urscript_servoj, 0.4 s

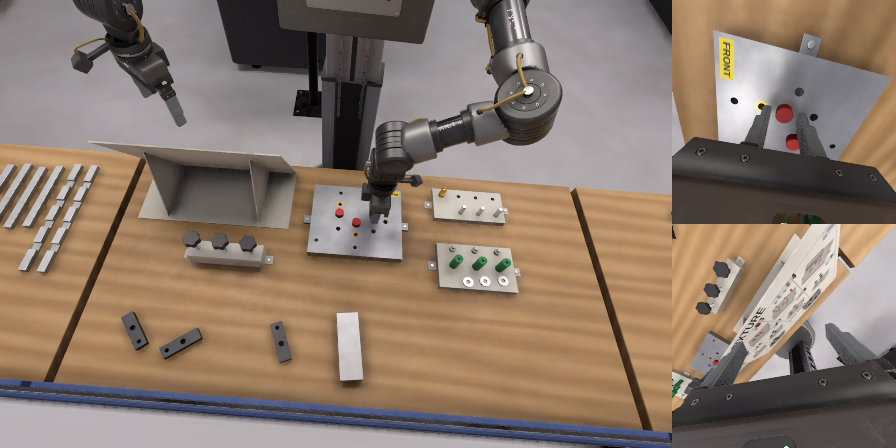R joints 134 49 -133 125 -69 18 -167, 431 -360 333, 0 0 -100, -56 -83 0, 110. L joints 79 15 -114 99 -65 -14 86, 448 122 48, 0 0 -100, 100 6 0, 36. Torso joints 880. Base. Camera 942 57 857, -48 -4 -88, -14 99 3
servoj([2.3387, 0.8598, -2.3143, 2.1736, -1.2033, 0.3212, -2.9211]) # right
rq_move(0) # right
servoj([1.3838, 0.2704, -1.9828, 1.7284, -1.1356, -0.2477, 1.5046]) # left
rq_move(172) # left
set_torso([0.880])
set_base([0.000, 0.000, 0.0000])

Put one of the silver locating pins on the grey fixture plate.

servoj([2.3351, 0.8586, -2.3142, 2.1756, -1.2010, 0.3170, -2.9177]) # right
servoj([1.4517, 0.4397, -1.9918, 1.9141, -1.1537, -0.2546, 1.5077]) # left
rq_move(191) # left
set_torso([0.882])
set_base([0.000, 0.000, 0.0001])
